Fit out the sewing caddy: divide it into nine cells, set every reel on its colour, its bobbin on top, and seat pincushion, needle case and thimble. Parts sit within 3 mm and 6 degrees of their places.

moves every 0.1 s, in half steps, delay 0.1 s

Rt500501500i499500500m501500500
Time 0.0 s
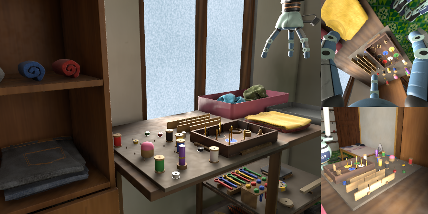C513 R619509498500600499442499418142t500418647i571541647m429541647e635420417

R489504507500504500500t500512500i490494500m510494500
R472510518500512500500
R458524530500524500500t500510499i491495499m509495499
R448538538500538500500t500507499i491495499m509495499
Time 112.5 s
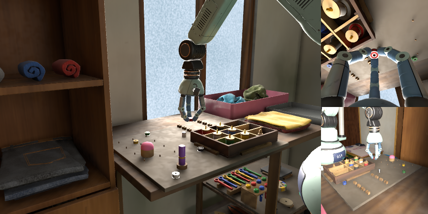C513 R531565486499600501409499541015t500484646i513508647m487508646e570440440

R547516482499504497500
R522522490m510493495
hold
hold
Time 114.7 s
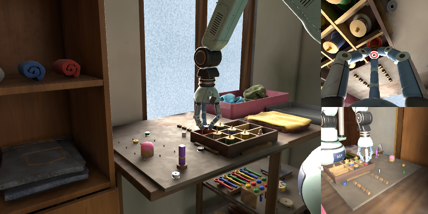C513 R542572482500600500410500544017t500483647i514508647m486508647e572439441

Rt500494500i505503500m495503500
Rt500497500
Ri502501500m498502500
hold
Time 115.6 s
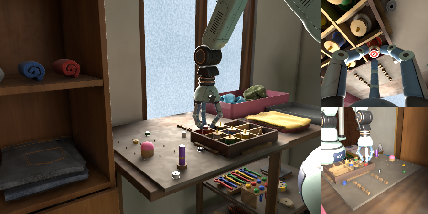C513 R542570482500600500411500545029t500477647i519511647m481511647e573438440

R411468496499534502500
R390488495499546502500
R384506496499554502500
R386516495499558502500
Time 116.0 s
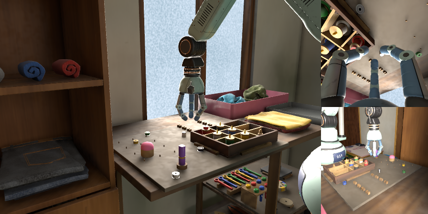C513 R525563481500600500424500565029t500478647i519511647m481511647e568439437

R386520495499560502500
R387522496499560502500
R387526496501556503500
R390530495501550503500
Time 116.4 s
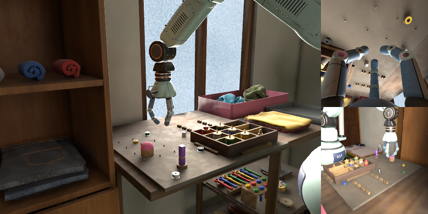C513 R500567480501600500459501591029t500478647i519511647m481511647e554451439

R399536496499544502500
R428540498499530502500
R458538500501516503500
R483522501
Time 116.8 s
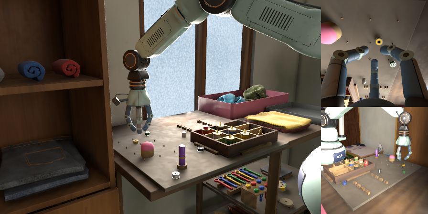C513 R478575480501600499490501600029t500478647i519511647m481511647e542468440

hold
hold
R500500500
R500502500t500499500i501501500m499501500
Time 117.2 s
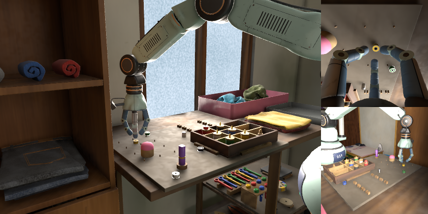C513 R476578480500600500493500600029t500478647i519511647m481511647e540471441

R500512504
R499524506500502500500
R498530503
R499528502
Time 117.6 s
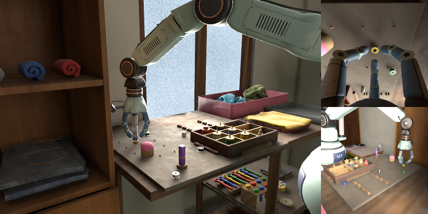C513 R476581480500600500494500600031t500477647i520512647m480512647e540473441

R500520500
R500510500
R500506500
hold
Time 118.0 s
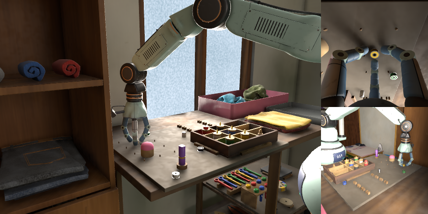C513 R476585480500600500494500600031t500477647i520512647m480512647e539476442

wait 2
Rt500506500i495497500m505497500
hold
Rt500506500i495497500m505497500
Rt500506500i495497500m505497500
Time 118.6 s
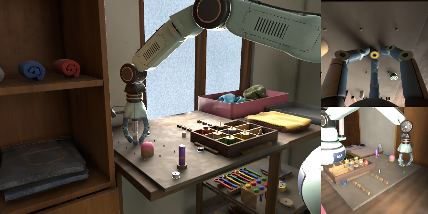C513 R476585480500600500494500600024t500481647i517510647m483510647e539476442

Rt500505500i495497500m505497500
Rt500501499i498499499m502499499
Rt500504497i494497496m506496496
Rt500507496i490494494m510494494
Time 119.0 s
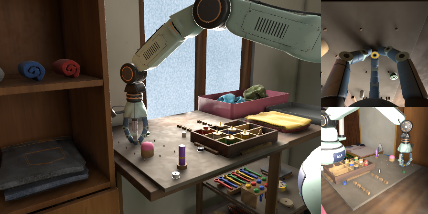C513 R476585480500600500494500600017t500484647i515508648m485509648e539476442

Rt500509496i488493493m512493493
Ri489494494
R507486500
R517466499
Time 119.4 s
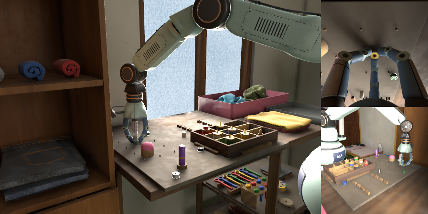C513 R476585480500600500494500600015t500485646i513507646m486508646e539476442

R544452494
R582454490
R607460487
R617468486
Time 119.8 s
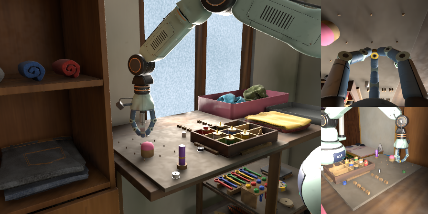C513 R486577479499600500494500600015t500485646i513507646m486508646e545463440

R620476485
R622480486
R623480487
R622480486
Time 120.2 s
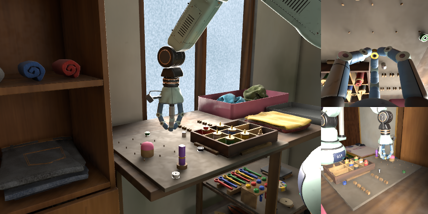C513 R512571476499600500494500600015t500485646i513507646m486508646e560445437

R620480485
R622478486
R621480488
R622482486499498497500
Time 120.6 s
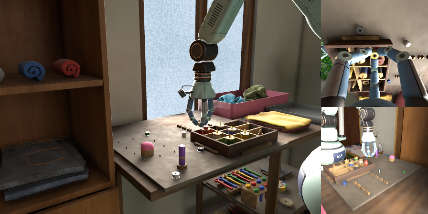C513 R539566472499600500494500600015t500485646i513507646m486508646e574433433

R619486487
R616494487
R598508490
R565524494
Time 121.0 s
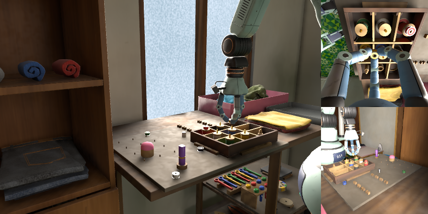C513 R565563469499600500493500600015t500485646i513507646m486508646e587426428

R533526497502500497500
R512514500i489496495
R502504501
hold
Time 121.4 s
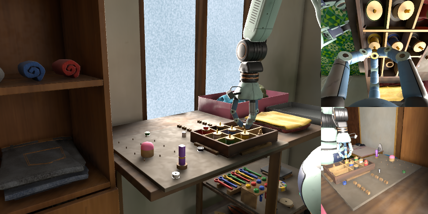C513 R575567468500600501493499600015t500485646i513507646m486508646e589427431

hold
R496504500498500499500
R495508497
R497512498
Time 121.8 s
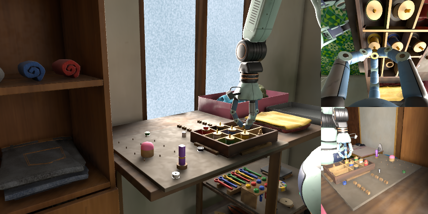C513 R574567468500600500493500600015t500485646i513508646m486508646e588427431

R500514500
R500516500
R500518500
R500514500
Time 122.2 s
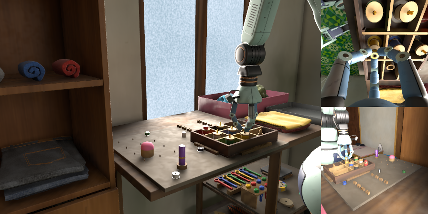C513 R574570468500600500493500600015t500485646i513508646m486508646e587429434

R500508500
R500504500
hold
hold
R500500500i490494495
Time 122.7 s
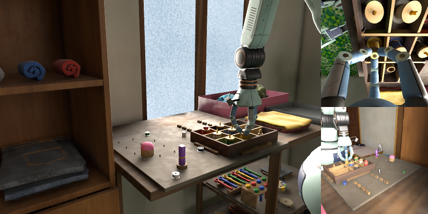C513 R574572468501600500493500600015t500485646i513508646m486508646e586430435

hold
hold
hold
Rt500505498i494497497m507496497
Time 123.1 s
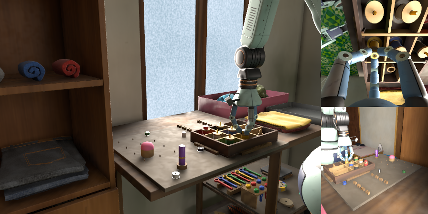C513 R574572468500600500493500600015t500485646i513507646m486508646e586430435

R500502500t500501500i499500500m501499500
Rt500498500i501501500m498501500
Rt500496500i503502500m497502500
Rt500495500i504502500m496502500
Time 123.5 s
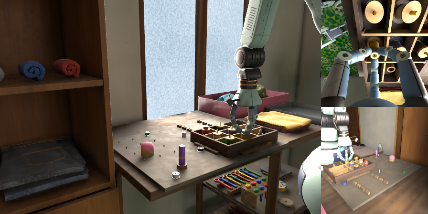C513 R574572468500600500493500600018t500484647i515508647m484509647e586430435

hold
Rt500497500
Ri501501500
Ri501501500
hold
R500490500499502502500
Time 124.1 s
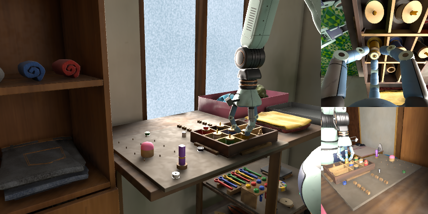C513 R574573468500600500493500600027t500478647i519511647m481511647e586430436

R497468498
R485450486500506500500
R458446465500514500500
R432456443500522500500
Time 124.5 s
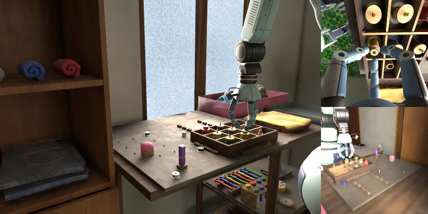C513 R571565466500600500497500600028t500478647i519511647m481511647e589425426

R418480430498528499500
R412496426497532501500
R408502424499536502500
R409504422499538502500
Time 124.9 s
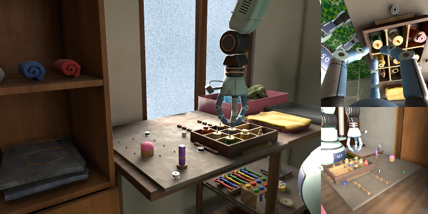C513 R556561453501600500516500599028t500478647i519511647m481511647e586424419

R408506421498540503500
R408506421498540503500
R409506422496538502500
R408506421496538502500
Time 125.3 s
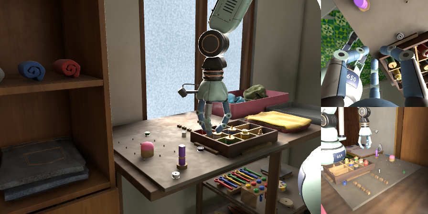C513 R536561436500600501544499590028t500478647i519511647m481511647e578425415

R409508422499536502500
R417520429499532502500
R431550441497528501500
R453570459496524502500
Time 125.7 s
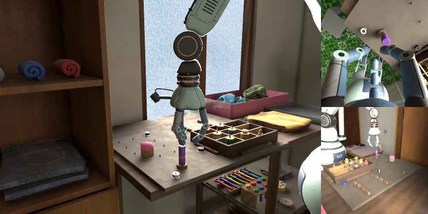C513 R517563420500600501566499575028t500478647i519511647m481511647e567430411

R475568480498516503500
R491550492499508502500
R498524499
R500506500
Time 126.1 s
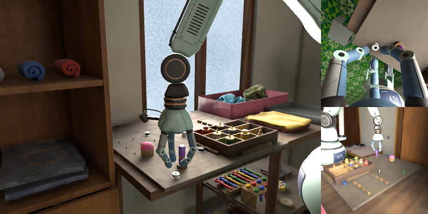C513 R510577414500600500575500566028t500478647i519511647m481511647e554439411

hold
hold
R503512502t500498500i501501500m498501500
R506524506502500501500
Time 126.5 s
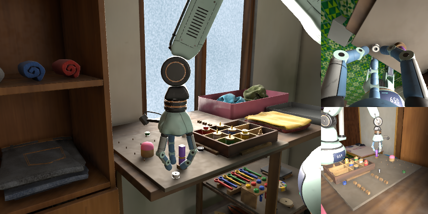C513 R510578414500600499575501566028t500478647i519511647m481511647e553439411

R504530505m499501500
R500530500
R498522499
R500510500
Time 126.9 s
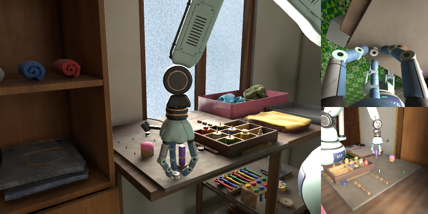C513 R511584415499600500575500566031t500476647i520512647m480512647e550443412

R502504501
hold
hold
Rt500505500i495497500m504498500
hold
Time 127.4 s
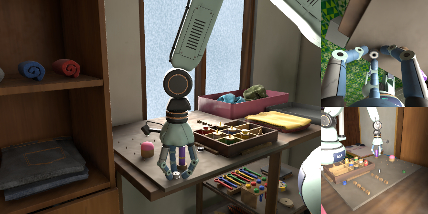C513 R511585415499600500575500566030t500476647i520512647m480511646e549444412

Rt500505500m504498500
Rt500505500i495497500m505498500
Rt500505500i495497500m505498500
Rt500505500i495497500m505497500
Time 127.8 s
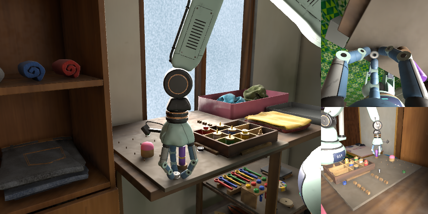C513 R511585415499600500575500566021t500482647i515509647m483510647e549444412

Rt500500499i499499499m506497499
Rt500503498i495497497m505497497
Rt500506497i491494495m509495495
Rt500510496i487493493m512494494
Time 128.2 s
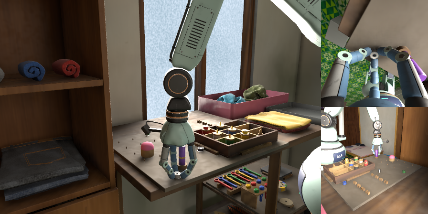C513 R511585415500600500575500566017t500484647i513508647m484509648e549444412

R500498500i487493493m511494494
R500476500
R500446500i488492493
R506416506500502500500
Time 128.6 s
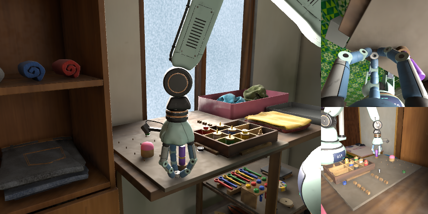C513 R511583415499600500575500566015t500485646i512508647m485508646e550442412

R513400517501504498500
R530414542499504497500i491491495m509493496
R548442567499506497500
R559470586500506500500i493491495m507492496
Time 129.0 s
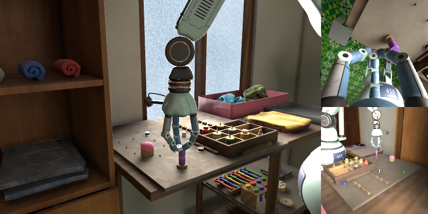C513 R516563421500600500577500564014t500484647i510508646m487509646e568429412

R567490596500506500500
R570498600501506498500
R568500599502506497500
R570500600501506498500
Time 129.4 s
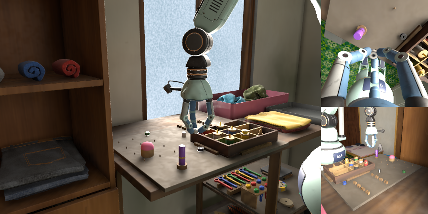C513 R528560439499600499580501560014t500484647i511508647m486508646e575427417

R571504598501506498500t500511495i492490495m507493496
R570510595
R561520587503504499500
R544530562
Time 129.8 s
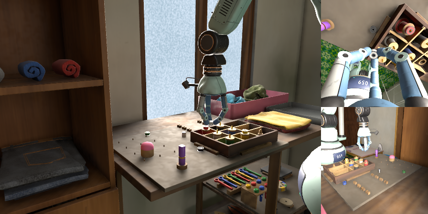C513 R544561460500600499582501557015t500484647i512507647m486508646e580428425

R524538536
R508526514502500497500
Ri490496495m510491494
hold
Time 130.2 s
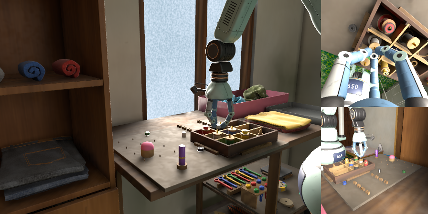C513 R550567470500600500583500556014t500486646i512502646m484508647e578431432

Ri490499495
hold
R501502503
R500506504
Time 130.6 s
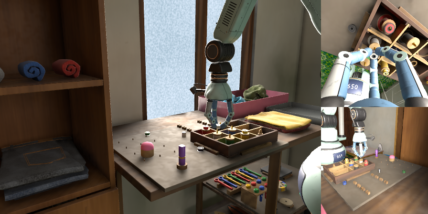C513 R550567469501600500583499556014t500486646i511504646m483507647e578431432

R499510502
R500514500
R500516500i491499496m513493494
R500518500
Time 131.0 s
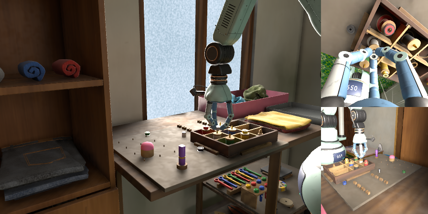C513 R550569470501600500583499556014t500486646i511504646m482507647e577432434

R501514498
R501510498
hold
hold
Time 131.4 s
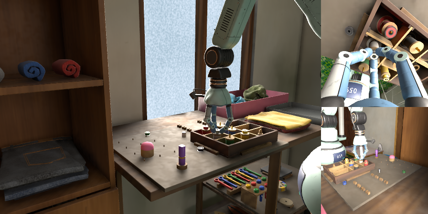C513 R550572470501600500583499556014t500486646i511505646m483508647e576434435

Ri490500496m513492493
hold
Rt500506497i493499497m510494495
Rt500502499i497500499m503498499
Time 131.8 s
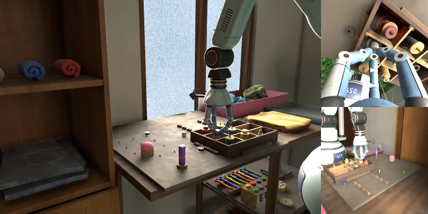C513 R550572470501600500583499556014t500486646i511505646m483508647e576434435

Rt500499500i501500500m499501500
Rt500497500i503501500m497501500
Rt500495500i504503500m496502500
Rt500493500i507506500m496503500
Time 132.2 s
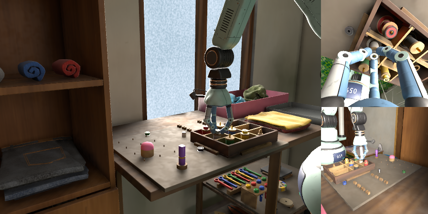C513 R550572470501600500583499556018t500484646i513505646m482509647e576434435

Ri505505500m500502499
Rt500497500
hold
Rm501500500
